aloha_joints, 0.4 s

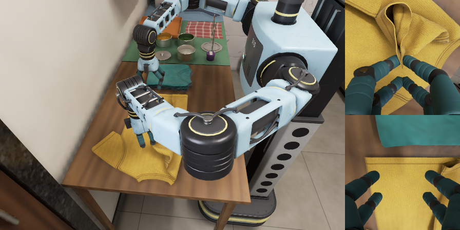R joints 101 26 -108 92 100 -77 -117, 486 -78 86, 0 0 -100, -100 0 0, 63, tips 19 -40 131, 19 40 131, -19 40 131, -19 -40 131. L joints 102 50 -112 105 97 -82 -11, 445 223 69, -11 6 -99, -43 90 10, 0, tips 18 6 132, 19 -9 133, -19 -5 132, -19 5 132. Torso joints 643. Base. Camera 301 645 658, 9 -68 -72, -99 -11 -2
[1.776, 0.865, -1.948, 1.828, 1.690, -1.439, -0.200, 0.00, 0.018, 0.006, 0.132, 0.019, -0.009, 0.133, -0.019, -0.005, 0.132, -0.019, 0.005, 0.132, 1.765, 0.453, -1.883, 1.606, 1.740, -1.341, -2.039, 0.57, 0.019, -0.040, 0.131, 0.019, 0.040, 0.131, -0.019, 0.040, 0.131, -0.019, -0.040, 0.131, 0.643, 0.000, 0.000, 0.000]

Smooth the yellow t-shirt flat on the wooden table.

[1.776, 0.725, -1.973, 1.645, 1.795, -1.564, -0.028, 0.00, 0.019, -0.024, 0.112, 0.019, 0.035, 0.098, -0.019, 0.034, 0.099, -0.019, -0.034, 0.099, 1.766, 0.454, -1.882, 1.607, 1.741, -1.342, -2.039, 0.57, 0.019, -0.040, 0.131, 0.019, 0.040, 0.131, -0.019, 0.040, 0.131, -0.019, -0.040, 0.131, 0.642, 0.000, 0.000, 0.000]
